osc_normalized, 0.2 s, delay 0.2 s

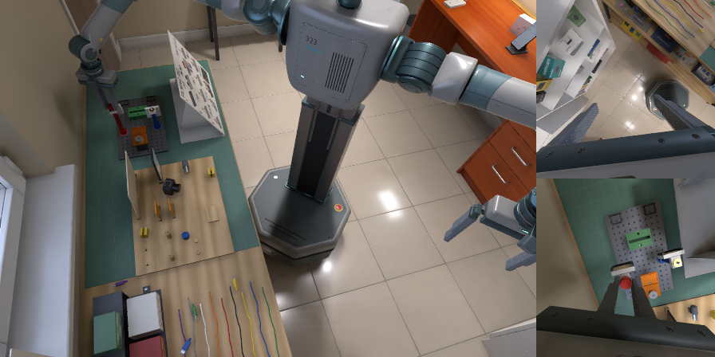R 365 -751 938, 0 0 -100, -37 93 0, 27. L 433 531 1218, 0 0 -100, 0 -100 0, 128. Base. Camera 930 214 1928, -49 -23 -84, -48 87 5

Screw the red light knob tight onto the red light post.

[-0.001, 0.000, -0.003, -0.001, 0.000, -0.123, 1.00, 0.000, 0.000, 0.000, 0.000, 0.000, 0.000, -1.00, 0.000, 0.000, 0.000]
